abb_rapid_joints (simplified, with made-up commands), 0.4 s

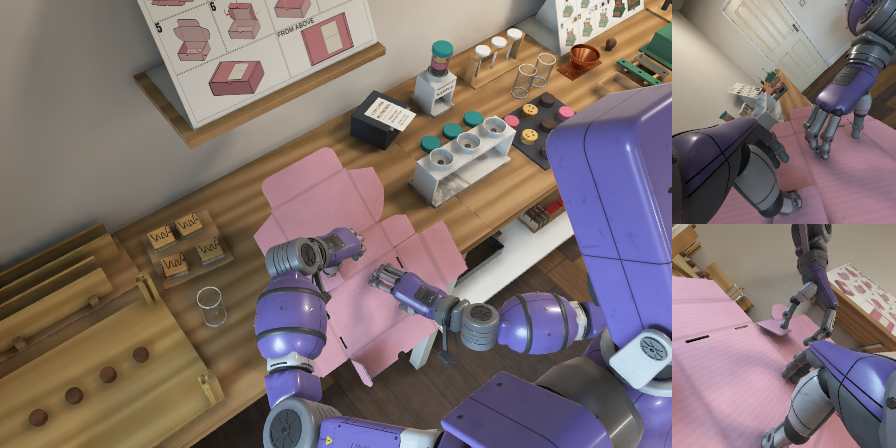R joints 18 25 -56 104 -48 -45 64, 429 -17 24, 61 1 -79, 74 35 57, 74, tips 14 3 125, 21 92 126, 4 93 125, -12 94 122. L joints 58 31 -50 81 87 -61 -62, 508 51 113, 19 -17 -97, -5 98 -18, 43, tips 16 -18 124, 21 -76 125, 4 -77 125, -12 -77 122. Torso joints 527. Base. Camera 25 455 1121, 46 -36 -81, -60 -80 2
T_ROB_R: MoveAbsJ [18.2,25.0,-56.1,104.3,-48.3,-45.1,63.7], v10, fine, tool0;
T_ROB_R: g_MoveTo 74.3;
T_ROB_R: Set_thumb [14.4,3.3,124.8];
T_ROB_R: Set_index [20.9,92.2,125.7];
T_ROB_R: Set_middle [3.8,92.9,125.4];
T_ROB_R: Set_ring [-12.4,93.6,121.6];
T_ROB_L: MoveAbsJ [57.7,31.0,-50.5,80.8,86.9,-60.7,-62.5], v10, fine, tool0;
T_ROB_L: g_MoveTo 42.8;
T_ROB_L: Set_thumb [15.7,-18.4,124.2];
T_ROB_L: Set_index [20.9,-75.9,125.2];
T_ROB_L: Set_middle [3.8,-76.5,125.4];
T_ROB_L: Set_ring [-12.4,-77.2,121.7];
Set_torso [526.6];
Set_base [0.0,0.0,0.0];

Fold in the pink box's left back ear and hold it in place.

T_ROB_R: MoveAbsJ [18.2,24.9,-55.9,103.4,-49.2,-44.4,64.7], v10, fine, tool0;
T_ROB_R: g_MoveTo 75.7;
T_ROB_R: Set_thumb [14.7,2.1,124.7];
T_ROB_R: Set_index [20.8,92.3,125.7];
T_ROB_R: Set_middle [4.0,91.8,125.4];
T_ROB_R: Set_ring [-12.5,93.4,121.6];
T_ROB_L: MoveAbsJ [60.3,33.2,-52.4,79.2,88.4,-63.8,-63.3], v80, fine, tool0;
T_ROB_L: g_MoveTo 32.9;
T_ROB_L: Set_thumb [14.8,-23.5,124.2];
T_ROB_L: Set_index [20.9,-70.9,125.2];
T_ROB_L: Set_middle [3.8,-71.5,125.4];
T_ROB_L: Set_ring [-12.4,-72.2,121.7];
Set_base [0.1,-0.1,0.0];
